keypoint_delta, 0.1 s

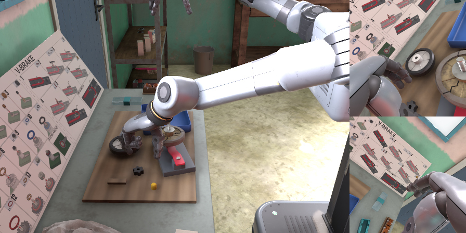R -15 249 1145, 0 100 0, -100 0 3, 96, tips 17 -13 122, 29 106 123, 6 107 125, -18 107 121. L -88 513 726, 0 100 0, 90 0 -44, 59, tips 16 -9 123, 27 -84 125, 6 -84 125, -13 -42 62. Camera 581, -1 49 87, 100 1 0

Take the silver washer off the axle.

R500500500501500501501500501 L528468534496500502504501498t500498500i500501500m500502500r500501504
